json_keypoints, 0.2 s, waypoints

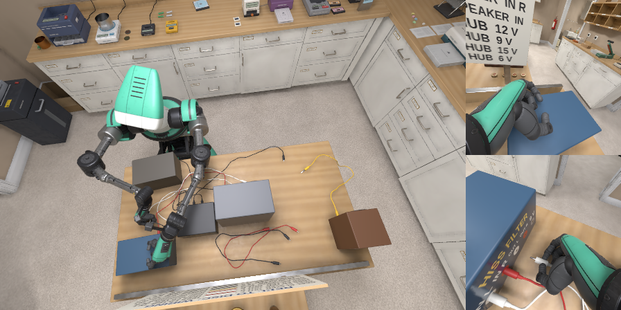R 663 -38 29, 39 31 -87, 8 -95 -30, 1, tips 18 35 106, 19 56 108, 7 46 62, -10 43 56, -22 42 51. L 805 3 150, 1 -77 -64, -100 -2 1, 15, tips 17 -26 106, 17 -68 108, 6 -43 74, -10 -40 66, -21 -39 60. Base. Camera 840 416 1110, -43 0 -90, 10 99 -5
{"right": {"points": [615.9, -74.9, 133.5, 661.8, -28.3, 32.4, 663.4, -48.3, 26.1], "thumb": [17.8, 34.9, 106.0], "index": [18.5, 56.5, 107.6], "middle": [6.7, 45.6, 62.2], "ring": [-9.9, 43.4, 56.1], "little": [-21.8, 41.8, 51.0]}, "left": {"points": [804.1, 95.6, 226.7, 787.9, 2.8, 150.3, 822.5, 3.5, 150.0], "thumb": [17.0, -26.1, 106.2], "index": [17.0, -68.2, 108.1], "middle": [6.3, -43.3, 74.0], "ring": [-9.9, -40.0, 65.7], "little": [-21.1, -38.9, 59.9]}, "base": [0.0, 0.0, 0.000]}

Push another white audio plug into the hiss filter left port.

{"right": {"points": [616.0, -75.2, 133.3, 661.9, -29.0, 32.0, 663.5, -48.0, 26.0], "thumb": [18.7, 45.5, 100.9], "index": [20.5, 45.5, 100.7], "middle": [6.7, 45.8, 61.8], "ring": [-10.2, 42.9, 55.6], "little": [-21.6, 42.2, 50.6]}, "left": {"points": [804.4, 95.4, 225.8, 788.3, 2.7, 149.3, 823.1, 3.4, 149.0], "thumb": [16.5, -26.1, 106.2], "index": [17.0, -68.4, 108.2], "middle": [6.3, -43.5, 73.8], "ring": [-10.0, -40.0, 65.4], "little": [-20.8, -38.8, 59.8]}, "base": [0.0, -0.1, 0.000]}
